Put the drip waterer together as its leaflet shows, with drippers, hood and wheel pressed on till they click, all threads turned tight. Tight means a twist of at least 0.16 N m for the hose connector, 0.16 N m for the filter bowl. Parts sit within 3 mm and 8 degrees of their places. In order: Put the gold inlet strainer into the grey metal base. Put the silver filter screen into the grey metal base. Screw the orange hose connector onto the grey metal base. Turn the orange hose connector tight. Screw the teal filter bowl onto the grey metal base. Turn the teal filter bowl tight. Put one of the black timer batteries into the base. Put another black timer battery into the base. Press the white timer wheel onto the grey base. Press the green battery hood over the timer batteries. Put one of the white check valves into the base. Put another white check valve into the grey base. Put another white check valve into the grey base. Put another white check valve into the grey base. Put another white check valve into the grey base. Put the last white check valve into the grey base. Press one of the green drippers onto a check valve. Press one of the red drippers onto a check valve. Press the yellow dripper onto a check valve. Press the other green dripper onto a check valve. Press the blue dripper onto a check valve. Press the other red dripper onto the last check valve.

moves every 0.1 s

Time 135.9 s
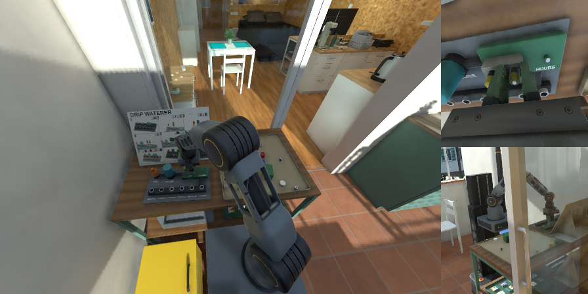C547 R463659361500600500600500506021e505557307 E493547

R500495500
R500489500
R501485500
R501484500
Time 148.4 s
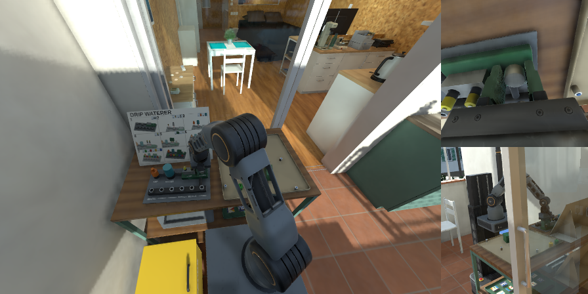C547 R476665362500600500600500505036e509556310 E493547

hold
hold
R500497500
R500491500
R500483500
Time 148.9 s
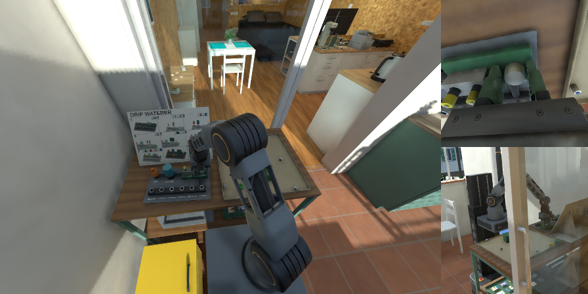C547 R476664362500600500600500505037e509556309 E493547

R501476500
R501474500
R500476500
R500484500
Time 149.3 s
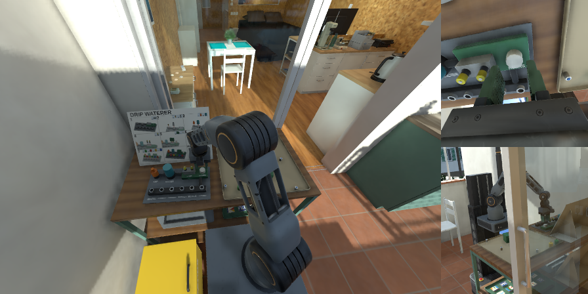C547 R477654362500600500600500505037e512551305 E493547

R500493500
hold
hold
R508496500500495500540
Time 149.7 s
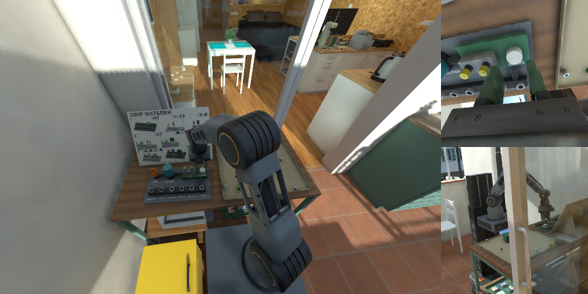C547 R476652362500600500600500505037e513551304 E493547

R519492500500490500540
R534492499500484500540
R546495499500479500540
R555498499500475499500
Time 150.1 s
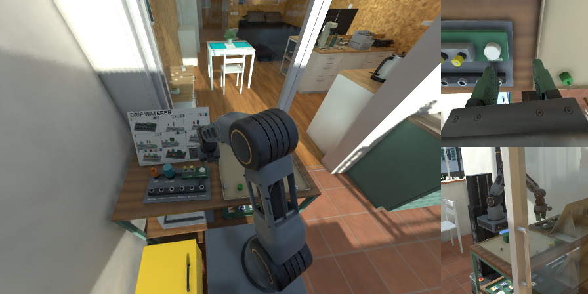C547 R487649362500600500597500523054e520547301 E493547

R562499499500472499500
R565500499500471499500
R565501499500471499500
R565502499500470499500
